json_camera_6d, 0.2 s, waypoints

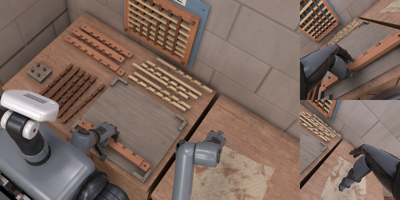R 207 178 1283, -7 49 87, 56 -70 44, 96, tips 17 -13 122, 29 106 123, 6 107 125, -13 40 67. L -165 168 1438, 1 47 88, -57 73 -38, 27, tips 17 -26 123, 26 -70 124, 6 -70 124, -13 -42 57. Base. Camera 2264, 7 -48 -87
{"right": {"position": [0.207, 0.178, 1.283], "rotation": [-0.823, -0.522, 0.225, 0.564, -0.699, 0.439], "gripper": 0.096, "thumb": [0.017, -0.013, 0.122], "index": [0.029, 0.106, 0.123], "middle": [0.006, 0.107, 0.125], "ring": [-0.013, 0.040, 0.067]}, "left": {"position": [-0.165, 0.168, 1.438], "rotation": [0.822, 0.498, -0.276, -0.569, 0.729, -0.380], "gripper": 0.027, "thumb": [0.017, -0.026, 0.123], "index": [0.026, -0.070, 0.124], "middle": [0.006, -0.070, 0.124], "ring": [-0.013, -0.042, 0.057]}, "base": [0.000, 0.000, 0.000]}

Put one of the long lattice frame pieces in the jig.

{"right": {"position": [0.207, 0.178, 1.283], "rotation": [-0.823, -0.522, 0.225, 0.564, -0.699, 0.439], "gripper": 0.096, "thumb": [0.017, -0.013, 0.122], "index": [0.029, 0.106, 0.124], "middle": [0.006, 0.107, 0.125], "ring": [-0.013, 0.040, 0.067]}, "left": {"position": [-0.168, 0.176, 1.442], "rotation": [0.821, 0.508, -0.259, -0.570, 0.727, -0.383], "gripper": 0.013, "thumb": [0.022, -0.063, 0.107], "index": [0.024, -0.050, 0.118], "middle": [0.006, -0.051, 0.116], "ring": [-0.013, -0.041, 0.057]}, "base": [0.000, 0.000, 0.000]}
